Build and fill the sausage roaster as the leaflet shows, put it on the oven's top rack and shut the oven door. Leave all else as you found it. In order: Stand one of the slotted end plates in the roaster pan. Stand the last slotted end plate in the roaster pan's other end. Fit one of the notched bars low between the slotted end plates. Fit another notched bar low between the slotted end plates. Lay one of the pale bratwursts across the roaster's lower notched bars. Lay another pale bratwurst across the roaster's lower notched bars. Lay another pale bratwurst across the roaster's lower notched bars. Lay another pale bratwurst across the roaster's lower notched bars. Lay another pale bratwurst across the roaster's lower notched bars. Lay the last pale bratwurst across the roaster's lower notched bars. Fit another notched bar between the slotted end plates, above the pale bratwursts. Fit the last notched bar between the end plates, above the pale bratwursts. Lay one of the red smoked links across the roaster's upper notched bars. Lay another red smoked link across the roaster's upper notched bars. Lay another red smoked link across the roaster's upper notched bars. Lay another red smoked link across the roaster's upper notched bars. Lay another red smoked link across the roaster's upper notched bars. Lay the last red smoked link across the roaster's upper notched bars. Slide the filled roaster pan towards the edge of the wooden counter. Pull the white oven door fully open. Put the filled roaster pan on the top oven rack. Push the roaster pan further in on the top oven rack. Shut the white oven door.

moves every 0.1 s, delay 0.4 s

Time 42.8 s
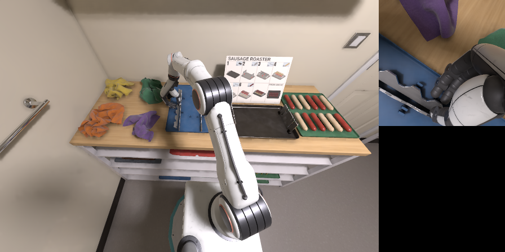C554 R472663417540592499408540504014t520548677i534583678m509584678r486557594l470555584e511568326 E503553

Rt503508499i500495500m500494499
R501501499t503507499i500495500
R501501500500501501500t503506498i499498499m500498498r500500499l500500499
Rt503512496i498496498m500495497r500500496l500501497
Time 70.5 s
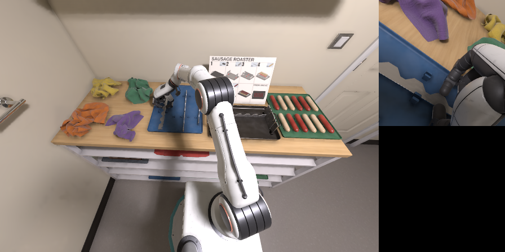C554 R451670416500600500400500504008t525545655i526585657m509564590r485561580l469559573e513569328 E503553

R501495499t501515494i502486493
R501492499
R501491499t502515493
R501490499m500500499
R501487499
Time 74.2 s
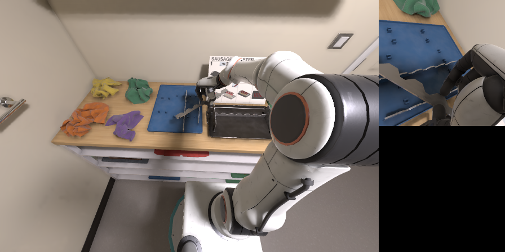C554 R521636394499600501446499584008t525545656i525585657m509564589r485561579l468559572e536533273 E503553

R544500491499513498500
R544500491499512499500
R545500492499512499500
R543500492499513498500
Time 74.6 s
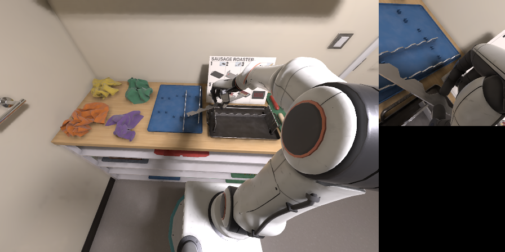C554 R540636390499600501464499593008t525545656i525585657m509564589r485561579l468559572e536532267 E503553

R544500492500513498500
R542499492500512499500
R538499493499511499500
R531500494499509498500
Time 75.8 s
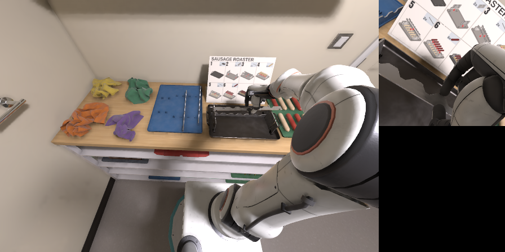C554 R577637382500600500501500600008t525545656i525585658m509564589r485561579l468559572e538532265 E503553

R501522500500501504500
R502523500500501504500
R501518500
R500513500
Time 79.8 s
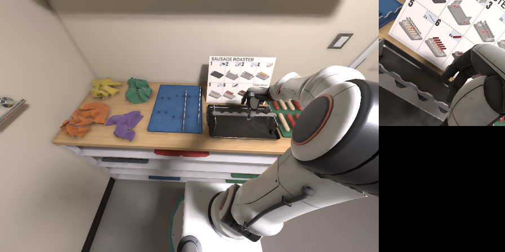C554 R577641383495600500503500600112t524494678i528643678m507612674r486557593l470556584e539532268 E503553

Rt500499500
R500499500499500500500t500511502i500495501m500495500
R499500502495500500500t500517502i500490501m500490500
R499500504492500500500t500516501i500491500m500489500
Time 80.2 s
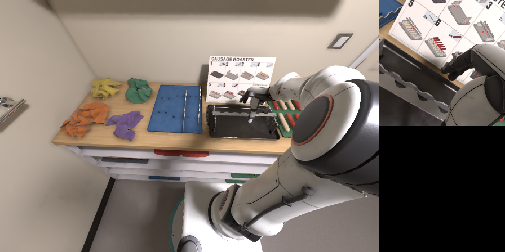C554 R577641383495600500503500600136t521485675i534647678m509649678r486557593l469555585e539532268 E503553

R500500504492500500500t500510500i500495499m500489500
R500500504492500499500t500511500i500493499m500489500
R500500504492500499500t500513500i500491500m500488500
R499499504492499500500t500512500i500491500m500488500
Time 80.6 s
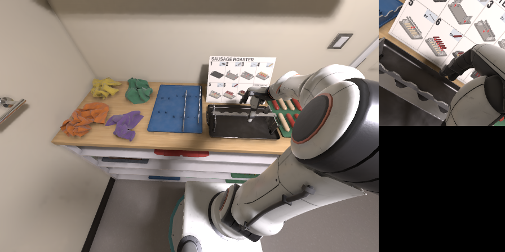C554 R577641384495600494503506600116t522501677i534636679m509639678r486557593l469555585e541532271 E503553

R500500503492500500500t500509500i500490500m500488500
R500500503492500500500t500508500i500491500m500488500
R499500504492500500500t500508500i500491500m500488500
R500500504492500499500t500508500i500490500m500488500
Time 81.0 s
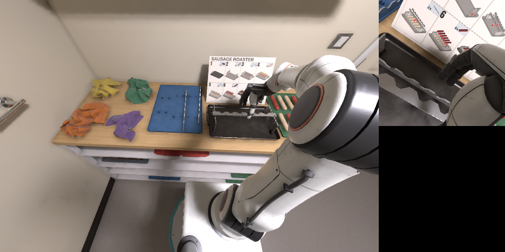C554 R577641385495598483503517598092t522513677i534628679m509626678r486557593l469555585e543534277 E503553

R500500503492499499500t500508500i500489500m500487500
R499500503492499500500t500509500i500488500m500487500
R499500504492500500500t500509500i500486500m500487500
R500501504492500500500t500510500i500486500m500494500
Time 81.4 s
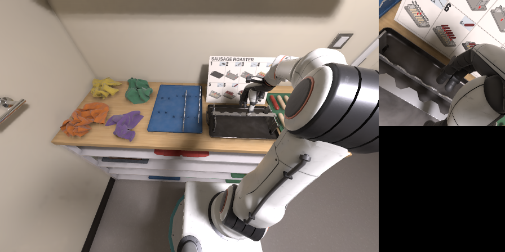C554 R577641386495595469503531595065t522525677i534614679m509608678r486557593l469555585e545536284 E503553

R500500503492500499500t500505499i500492499m500496499
R500500503492500499500t500504499i500494499
R500500504492500500500t500500499
R500501503492500500500t500506499i500495499m500496499r500500498l501500498
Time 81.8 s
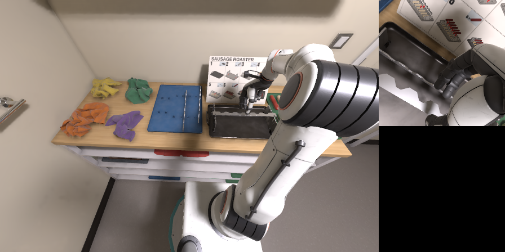C554 R577641387496590457502543590037t522536677i534596679m509593678r486557593l469555585e547539292 E503553

R499501503492500500500t500502500i500499500m500499500r500499500l501500500
R499501503492500500500t500504500i500498500m500498500l501500500
R500501503492500500500t500498501i500502501m500502501r500500501l500500501
R500501503492499500500t500502500i500499500m500499500
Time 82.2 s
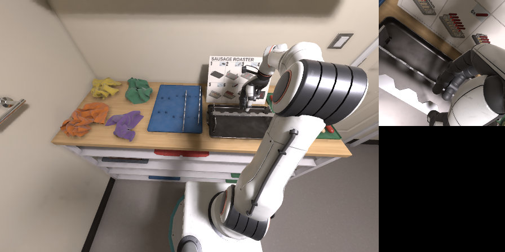C554 R577642388496585448503552585030t522540676i534591678m509591677r486557593l469555585e549543300 E503553

R499501503492499500500t500499500i500502500m500501500
R499501503492500500500
R500501503492500499500
R500501503491500499500
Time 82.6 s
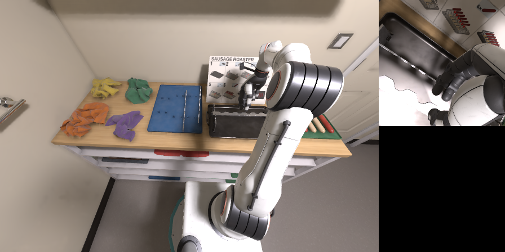C554 R576642389496578438503562578026t522542676i534590678m509590678r486557593l470555584e551548308 E503553

R499501502492500500500
R499501502494499500500
R500500500497499500500
R500499499
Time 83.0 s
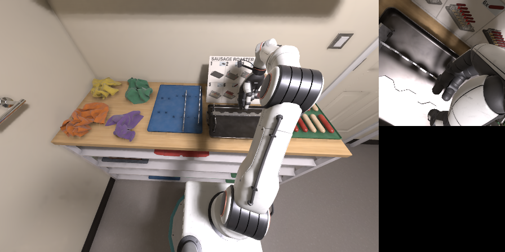C554 R576642391497569428504573569027t522542676i534591678m509591677r486557594l470555585e552555317 E503553

hold
hold
hold
R500506491
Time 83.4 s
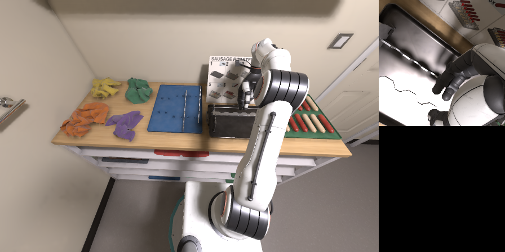C554 R576642391497565424503576565028t522542676i534591678m509591678r486557594l470555585e553559320 E503553

R500512483
R500512481
R499509485500500500500
R499504492
hold
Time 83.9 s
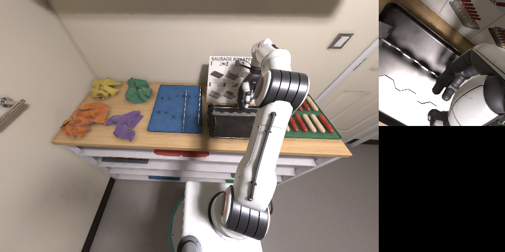C554 R576645387497564424503576564028t522542676i534591678m509591677r486557594l470555585e553557318 E503553

R500499499
hold
Rt500501500i500498500m500498500
Rt500504500i500496500m500496500
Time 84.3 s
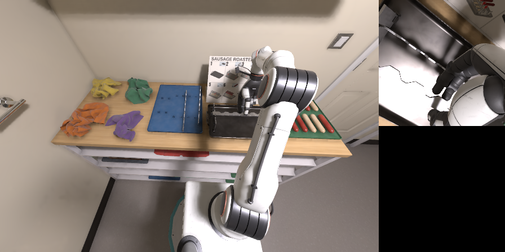C554 R576648384497564424503577564028t522542676i534591678m509591677r486557594l470555585e552554316 E503553

R500498498i500496500
R500497498i500495500m500496500
R500497498t500502500i500495500m500496500
R500498498t499502500i500495500m500496500
Rt499503500i500495500m500496500
R500498498i500495500m500496500
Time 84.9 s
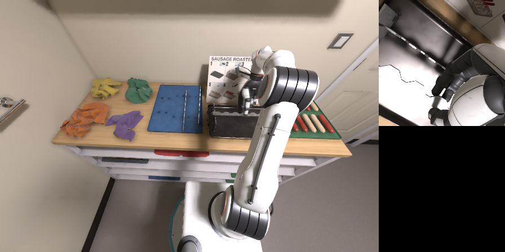C554 R576647383497564424503576564019t522546676i534586678m509586678r486557594l470555585e552554315 E503553

Rt500503501i500495500m500496500
R500498498t500503501i500494500m500495500
R500498498t500504500i500494500m500496500
R500497498t500506499m500495500
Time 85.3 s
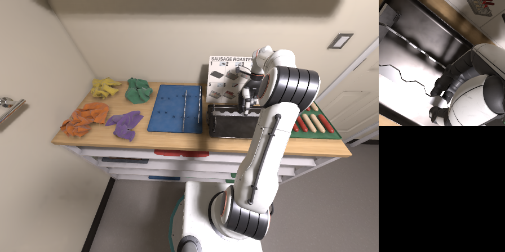C554 R576647383497564424503576564011t521548676i534580678m508581678r486557594l470555585e552554315 E503553

R499497498t500506500i499499499
R499493498502500500500t501504499i499496499m500499499
R499489498505501500500t501511496i498493497m500496497r500501497l501501497
R500488496509501500500t502517494i497488496m500492495r500500496l501501496
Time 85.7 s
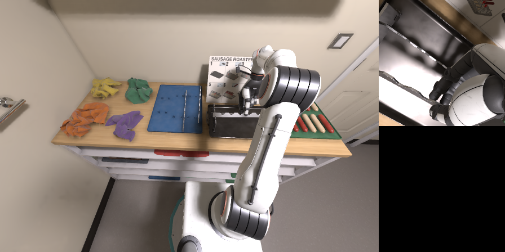C554 R576646382497564424503576564002t521552677i534575679m509576678r486557594l470555585e552553314 E503553

R500490494512501500500t502518494r500500496
R499492491513500499500t502518494m499491496r500500496l501501496
R499493490514500499500r500500496
R500494490515500499500i498490496r500501496l500501497
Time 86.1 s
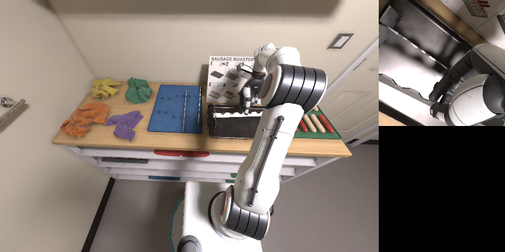C554 R576643382497570428503572570000t521554676i534573678m509576678r486558591l470556582e551549309 E503553

R500494490515501500500r499501496l500501497
R499494489515500500500
R500495489514500499500r500501496l500501497
R500496490514500499500
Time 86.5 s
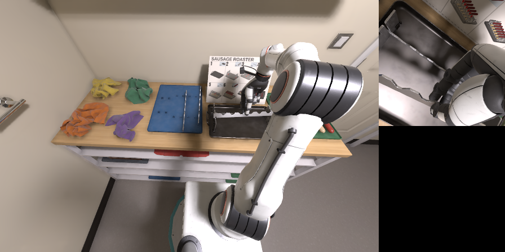C554 R576641380498583444504556583000t521554676i534573678m509575678r486558586l470557578e547540294 E503553

R500498490514500500500r500501497l500501497
R500499489515500500500r499502498
R499500489515500500500
R499500490514500499500
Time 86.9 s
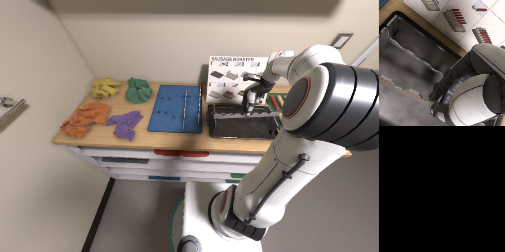C554 R576640377498593464504536593000t521554676i534573678m509575678r486559582l469559574e543534279 E503553

R499500490513501499500
R499500491512501500500
R500500492510500500500
R501500495506500500500
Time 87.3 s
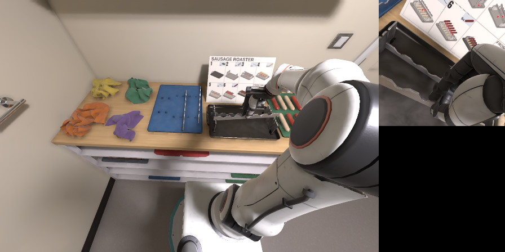C554 R575640374499599485504515599000t521554676i534573678m509575678r486560580l469559572e537532265 E503553

R500500498
hold
hold
R501497500500501501500
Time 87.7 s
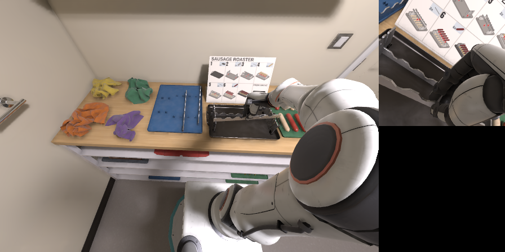C554 R575641371500600500505500600000t521554676i534573678m509575678r486560580l469559572e533531257 E503553

R501495500500503501500
R501494500501504502500
R501494501501504502500
R501494501501504501500
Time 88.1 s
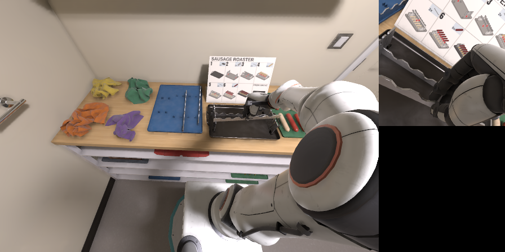C554 R575640371499600500506500600000t521554676i534573678m509575678r486560580l469559572e533531257 E503553

R500494500501503501500
R500496499500502501500
hold
hold
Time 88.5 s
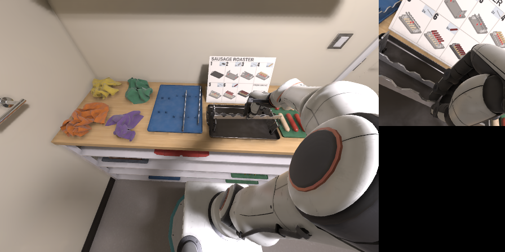C554 R576638372497600502512499599000t521554676i534573678m509575678r486560580l469559572e532532256 E503553

hold
R500504500
R501509500
R501512500
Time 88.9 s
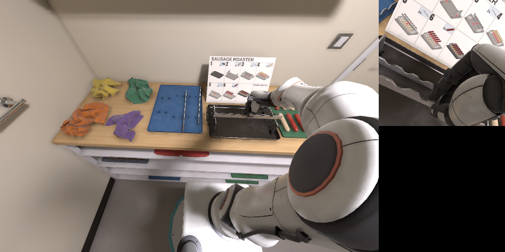C554 R576637372496600502514499599000t521554676i534573678m509575678r486560580l469559572e532532255 E503553

R501510499501500500500
R500511499
R500512499
R500517500
R500522500
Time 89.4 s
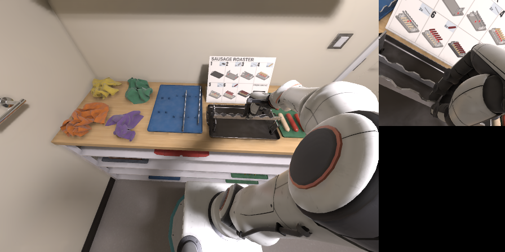C554 R576641372496600502514499599000t521554676i534573678m509575678r486560580l469559572e533531257 E503553

R499525500
R500526500
R500522499
R500519499
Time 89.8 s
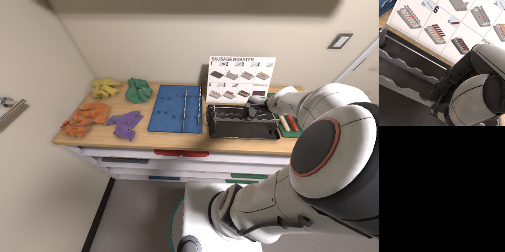C554 R576648372496600502513498599000t521554676i534573678m509575678r486560580l469559572e536531261 E503553

R500514499
R500510499t503518494i497492497m499491495r500501499
R500504499
hold
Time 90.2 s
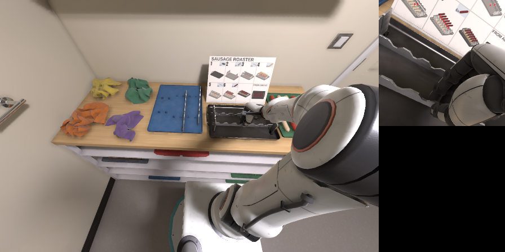C554 R576660372496600502513498599000t521554676i534573678m509575678r486560580l469559572e539532267 E503553

hold
Rt502509497i499495498m500495498
Rt501500500i501500500m500499500
R500500500t500499500i500501500m500501500
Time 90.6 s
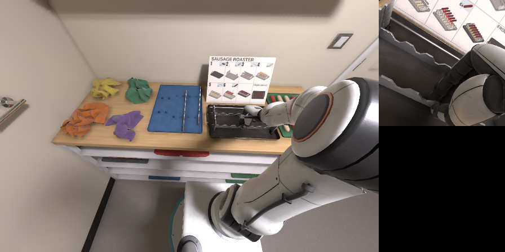C554 R576663372496600502513498599000t521554676i533573678m509575677r486561579l469559572e540532269 E503553

Rt500499500i500502500m500502500
R500499499t500499500i499502500m500502500
R500496499t500498500i500503500m500503500
R500485499t500492500i500514501m500509500r500498505l501498505
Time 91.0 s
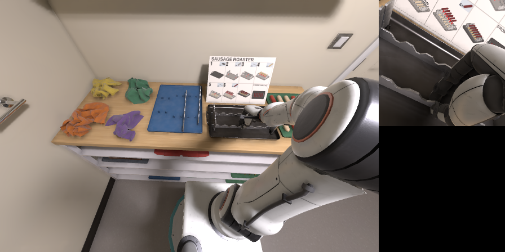C554 R576662372496600503514498599001t521552677i534573678m509576678r486561579l469559572e540532269 E503553

R500473500t500488500i501520502m500514500l500498504
R500464500t500491500i500513500r500496506l501497508
R500462500t500497500r500498507l500499505
R500466499r500499506l500500504
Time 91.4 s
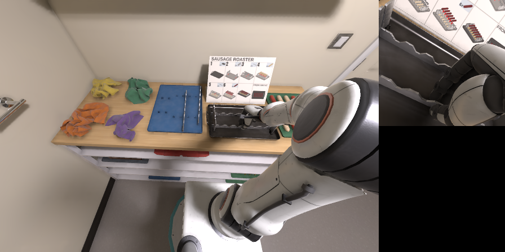C554 R576660372496600502514498599010t521549677i533580679m509581678r486560581l469559573e539532267 E503553

R500473499i500500499r500501505l501500502
R500485500r500500503l501500502
Rr500500503l501500502
Rl500500502
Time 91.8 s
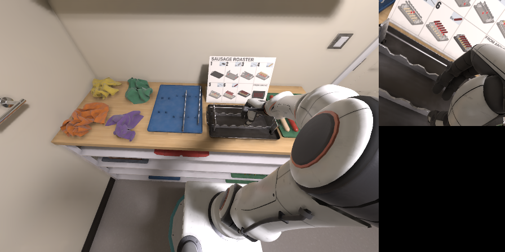C554 R576646372496600503514497599030t521540677i534592679m509592678r486557589l469556580e534531258 E503553

Rl500499502
B500499500
B500493500
B500481500
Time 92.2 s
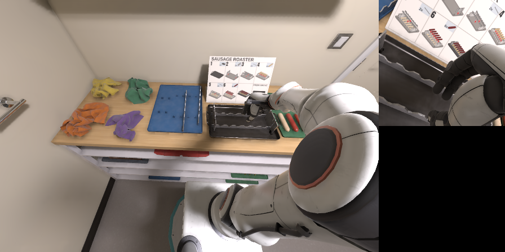C554 R576641372496600503514498599030t521541677i534592678m509592678r486557593l470556583e533531257 E503553

Rl501500500 B500467500
B500456500
B501448500
B501442500
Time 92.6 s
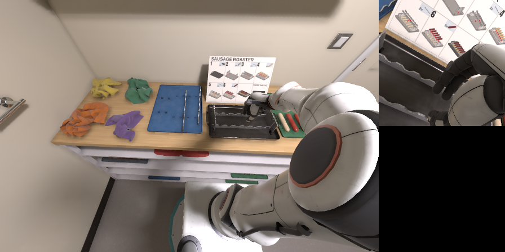C554 R576641372497600502514498599030t521541677i534592678m509592678r486557594l469555585e534531257 E503553

B501439500
B500440500
R500499499 B500444500
B500452500
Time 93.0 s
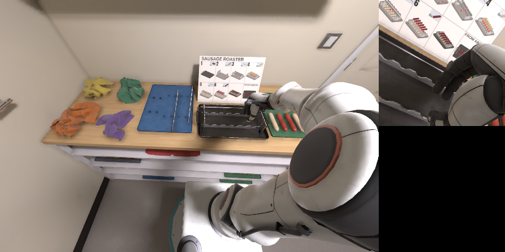C554 R576641372496600503514498599030t521541677i534592678m509592678r486557594l470555585e533531257 E503553

B500462500
B500472500
B501485499
hold
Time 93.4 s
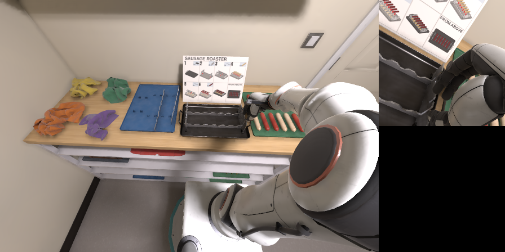C554 R576641372496600503514498599030t521541677i534592678m509592678r486557594l470555585e532532257 E503553

hold
hold
hold
hold
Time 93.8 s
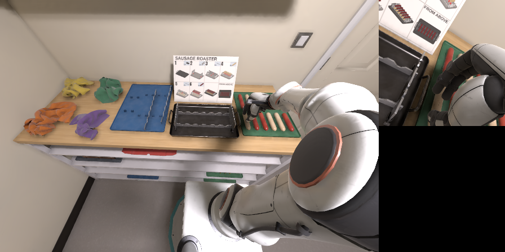C554 R576641372496600503514498599030t521541677i534592678m509592678r486557594l470555585e532532257 E503553

hold
R511501507500506500500
R523503515501512500500
R530505519501516501500
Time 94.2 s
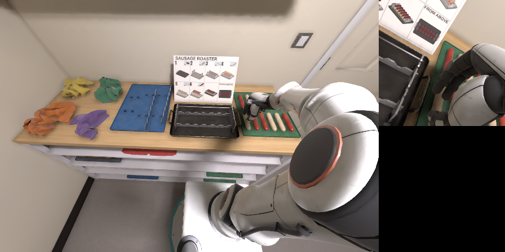C554 R576641372496600502514498599030t521541677i534592678m509592678r486557594l470555585e533531257 E503553

R533505521501518501500
R532504521502518500500
R532504521502518499500
R531504520502518499500
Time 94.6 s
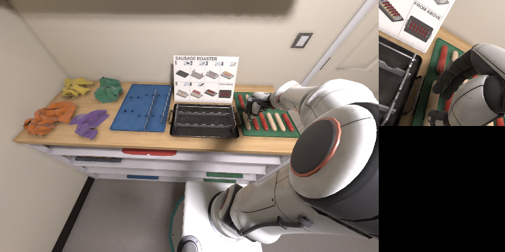C554 R582642376496600503525498597030t521541677i534592678m509592678r486557594l470555585e536532263 E503553

R532504520502518499500
R532504520501517498500
R532504521501517498500
R533504521502518499500
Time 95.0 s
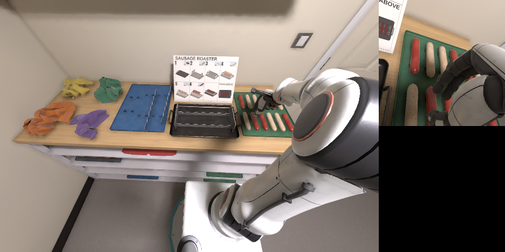C554 R597644386495600506551497586030t521541677i534592678m509592678r486557594l470555585e542533273 E503553

R535504521502519499500
R534504521501519499500
R535503522501519498500
R534503521501519498500
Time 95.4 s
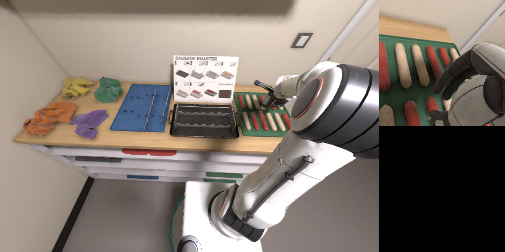C554 R610647395496600509571497570030t521541677i534592678m509592678r486557594l470555585e549536285 E503553

R533504521502519499500
R533504522502519499500
R534504522501519498500
R534504522501519498500
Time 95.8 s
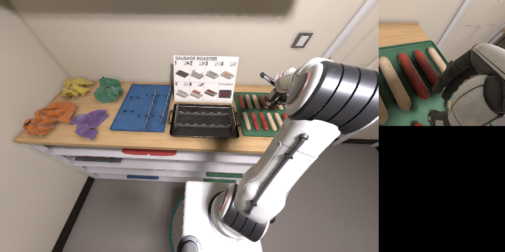C554 R625649405498599511588497547030t521541677i534592678m509592678r486557594l470555585e556543298 E503553

R534504522501519499500
R530503520501517499500
R524503516501514499500
R515502510501509499500
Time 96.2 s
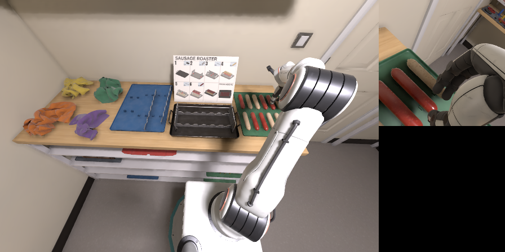C554 R640651415501599513598497520030t521541677i534592678m509592678r486557594l470555585e563555311 E503553

hold
hold
hold
hold
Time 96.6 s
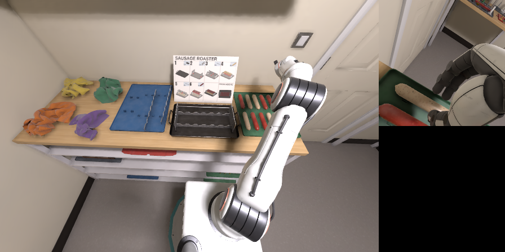C554 R652653422503599513600497497030t521541677i534592678m509592678r486557594l470555585e569569322 E503553

hold
R499510498
R498521498501499499500
R498525502
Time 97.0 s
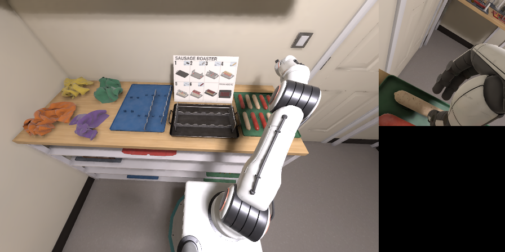C554 R653653423504599514600497495030t521541677i534592678m509592678r486557594l470555585e569569322 E503553

R499519505
R500510503
hold
R499499499500500500500
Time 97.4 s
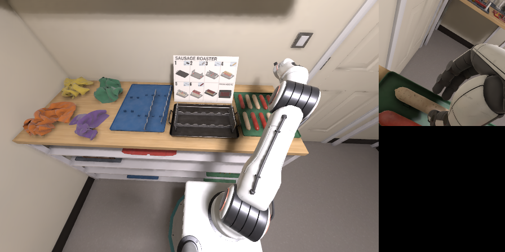C554 R653661423504599514600496496030t521541677i534592678m509592678r486557594l470555585e569570323 E503553

Rm500502501
hold
Rt500504499i500498500m500498500
Rt500506500i500496500m500495500
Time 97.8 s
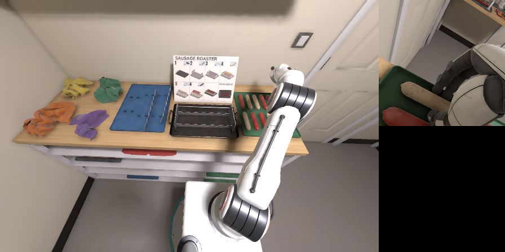C554 R653664424505599514600496496030t521541677i534592678m509591677r486557594l470555585e570572324 E503553

R500499500i500496500
R500498501t500499500i500496500m501500500
Ri500495500
R499499500t501505499i500499500m500498499
